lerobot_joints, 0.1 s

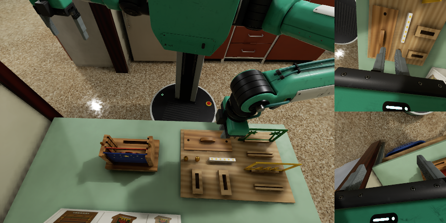R joints 143 83 -108 130 -62 111 -128, 345 -387 336, 0 0 -100, 0 100 0, 110. L joints 104 48 -102 117 98 -84 -10, 507 197 173, 0 0 -100, 98 21 0, 20. Torso joints 551. Base. Camera 768 82 656, -51 -15 -85, -25 97 -2
{"right_j1.pos": 142.6, "right_j2.pos": 82.8, "right_j3.pos": -108.0, "right_j4.pos": 130.3, "right_j5.pos": -61.8, "right_j6.pos": 111.2, "right_j7.pos": -128.1, "right_grip.pos": 100, "left_j1.pos": 104.1, "left_j2.pos": 47.6, "left_j3.pos": -102.1, "left_j4.pos": 116.8, "left_j5.pos": 97.9, "left_j6.pos": -84.0, "left_j7.pos": -9.9, "left_grip.pos": 18, "t1.pos": 551.2, "forward.pos": 0.0, "left.pos": 0.0, "turn_left.pos": 0.0}

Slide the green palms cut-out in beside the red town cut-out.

{"right_j1.pos": 142.6, "right_j2.pos": 82.7, "right_j3.pos": -108.0, "right_j4.pos": 130.3, "right_j5.pos": -61.9, "right_j6.pos": 111.3, "right_j7.pos": -128.1, "right_grip.pos": 100, "left_j1.pos": 104.3, "left_j2.pos": 56.0, "left_j3.pos": -102.3, "left_j4.pos": 121.2, "left_j5.pos": 96.8, "left_j6.pos": -85.6, "left_j7.pos": -13.7, "left_grip.pos": 18, "t1.pos": 551.1, "forward.pos": 0.0, "left.pos": 0.1, "turn_left.pos": 0.0}
